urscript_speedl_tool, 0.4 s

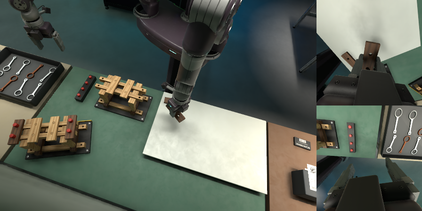R -489 595 629, 0 100 0, -100 0 4, 94. L 123 711 349, 0 100 -2, -81 -1 -58, 35. Base. Camera 819, 5 88 47, 100 -5 0

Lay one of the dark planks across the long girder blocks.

speedl(in_tool([-0.001, 0.001, 0.000, 0.00, 0.00, 0.00]), a=5) # right
rq_move(0) # right
speedl(in_tool([-0.196, 0.126, -0.068, 0.00, -0.02, 0.50]), a=5) # left
rq_move(182) # left
set_base([0.000, 0.000, 0.000])
